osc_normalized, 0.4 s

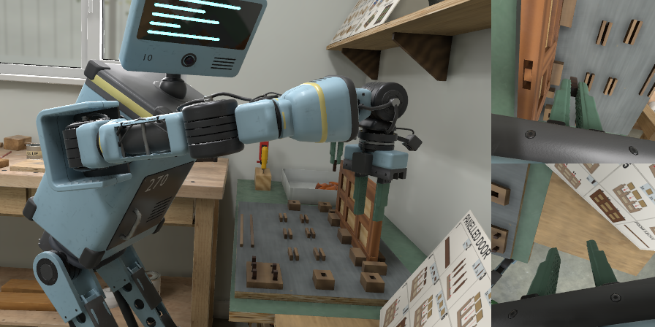R 646 -178 271, 0 0 -100, 82 -57 0, 35. L 485 438 259, 0 -1 -100, -94 -35 0, 9. Base. Camera 700 -1040 504, -33 93 -18, 94 35 6

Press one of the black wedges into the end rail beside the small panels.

[0.000, 0.000, 0.000, 0.000, 0.000, 0.000, 0.36, 0.087, 0.516, 0.194, 0.000, 0.000, 0.000, 1.00, 0.000, 0.000, 0.000]
